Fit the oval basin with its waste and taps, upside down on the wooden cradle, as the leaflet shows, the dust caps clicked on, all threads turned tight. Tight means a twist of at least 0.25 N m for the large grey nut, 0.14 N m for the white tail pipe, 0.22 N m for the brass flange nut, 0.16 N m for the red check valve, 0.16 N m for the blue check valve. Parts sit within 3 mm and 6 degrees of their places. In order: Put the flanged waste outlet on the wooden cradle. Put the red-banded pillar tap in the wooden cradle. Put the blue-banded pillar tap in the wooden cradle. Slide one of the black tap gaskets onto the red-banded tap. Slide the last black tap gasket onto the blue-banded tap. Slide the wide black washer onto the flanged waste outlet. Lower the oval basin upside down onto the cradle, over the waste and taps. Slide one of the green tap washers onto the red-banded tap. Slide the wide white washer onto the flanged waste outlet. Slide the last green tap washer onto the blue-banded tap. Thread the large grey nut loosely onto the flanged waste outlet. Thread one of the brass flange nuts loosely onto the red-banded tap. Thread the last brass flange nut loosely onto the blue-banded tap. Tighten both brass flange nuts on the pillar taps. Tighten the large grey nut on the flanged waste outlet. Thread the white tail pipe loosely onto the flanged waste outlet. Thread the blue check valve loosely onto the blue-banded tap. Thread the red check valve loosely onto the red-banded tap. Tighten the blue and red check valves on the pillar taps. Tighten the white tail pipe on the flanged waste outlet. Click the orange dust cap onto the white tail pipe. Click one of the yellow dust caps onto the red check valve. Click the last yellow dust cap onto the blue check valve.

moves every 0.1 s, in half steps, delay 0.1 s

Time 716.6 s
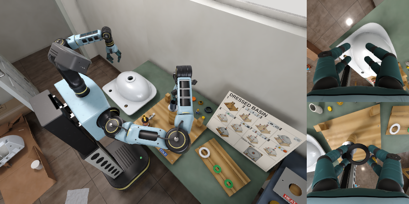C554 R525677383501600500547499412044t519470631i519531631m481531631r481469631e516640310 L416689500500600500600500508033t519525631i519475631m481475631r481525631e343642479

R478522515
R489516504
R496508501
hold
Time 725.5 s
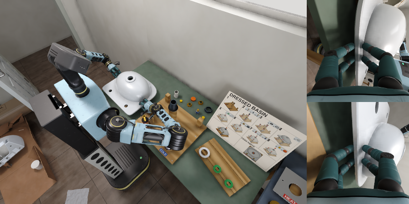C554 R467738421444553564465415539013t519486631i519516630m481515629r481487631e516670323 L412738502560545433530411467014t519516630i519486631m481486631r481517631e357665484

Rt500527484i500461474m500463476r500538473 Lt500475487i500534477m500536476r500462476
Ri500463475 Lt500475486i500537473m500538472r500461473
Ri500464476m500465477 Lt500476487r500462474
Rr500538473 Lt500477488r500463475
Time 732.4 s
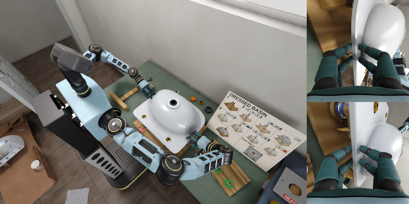C554 R541716341444551565465414538010t519485631i519511629m481510628r481484632e504654286 L487716421559546433530411465008t519507627i519483631m481484632r481508628e388663485

R494520497 L490522502
R494512497 L490514500
R494506497 L492510501
R494500497
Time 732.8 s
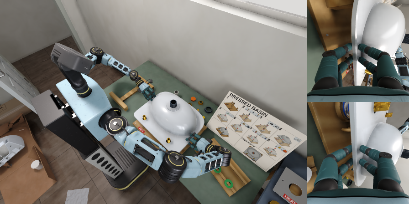C554 R541722341444551565465414538010t519485631i519511629m481510628r481485632e506655288 L487722421559546433529411465008t519507627i519483631m481484632r481508628e388666484

L492500501
R496496497
hold
hold
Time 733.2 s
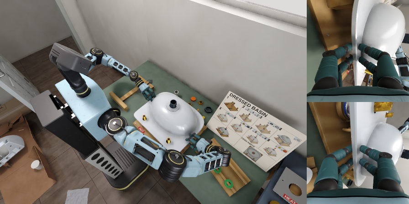C554 R541722341444551565465414538010t519485631i519511629m481510628r481485631e507655289 L487722421559545433529411465008t519507627i519483631m481484632r481508628e388667484

R494508501t500522489i500474484m500475485r500533480 L494512499t500487493i500533481m500534480r500475484
Rt500508497i500490496m500491496r500512495 Lt500495498i500512496m500512496r500491496
Rt500499500i500501500m500501500r500499500 Lt500501500i500498500m500498500r500501500
Rt500496500i500502500m500502500r500496500 L496508497t500502500i500496500m500496500r500501500
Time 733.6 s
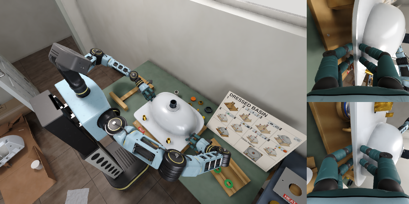C554 R541722341444551565465414538012t519485631i519513629m481512628r481485631e507655290 L487722421560545433529411465010t519510627i519484631m481485632r481511629e388668484

Ri500502500m500502500 Lt500502500i500495500m500495500r500501500
hold
R496504497t500494500i500506501m500506501r500493500 L496506499t500505501i500495500m500493500r500506500
R504504488i500509502m500510503 L487506508t500510503i500496500r500510501
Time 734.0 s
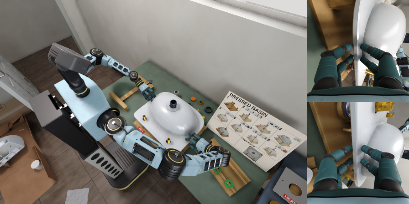C554 R541723341444552565465415538018t519481631i519516629m481514628r481481631e507655290 L487722421559545433529411465017t519513628i519479631m481480632r481514629e389668484

R514502478i500510502m500513503 L477504521t499513503r500512502
R523494471i500509502m500512503 L469496530t499513503r500509502
R525482467i500503501m500505502 L467484533t500504501r500504501
R525464469m500500501 L469466530m500500499r500500501
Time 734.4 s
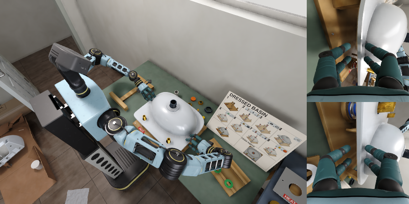C554 R544723338444552565465415539034t519476631i519526631m481527631r481475632e508656292 L484723424559546434529411465035t518527631i519476631m481475632r481525631e384667485

R520450473i500498500m500497500 L474450526t500497500r500499500e468462511
R513456482 L481458517500500500500
L489474508t500499500
hold
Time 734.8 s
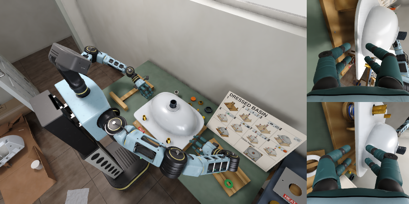C554 R547716333445553564464415539033t519476631i519525631m481525632r481475632e508655292 L480716428559546434529411464033t518524631i519476631m481475631r481525631e379662486

hold
hold
hold
hold
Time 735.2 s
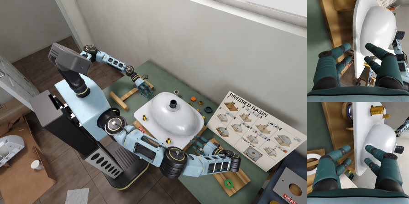C554 R548716333444553564464415539032t519476631i519525631m481525632r481475632e508655292 L480716428559546434529411465033t519524631i519476631m481475631r481525631e379662486

hold
R495496503 L495498503
hold
L495498503
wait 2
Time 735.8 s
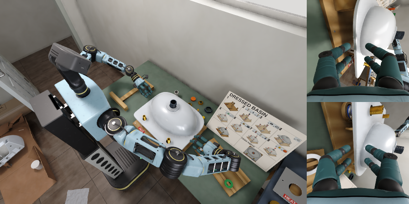C554 R547716334444553564464415539032t519476631i519525631m481525632r481475632e508655292 L480716429559546434529411465033t519524631i519476631m481475631r481525631e379662486

hold
R501492494488500488500 L483492518505500505500
R506486489475500478500 L466484537513500510500t500501500i500499500
R513478482457498461500 L442472560522500517500
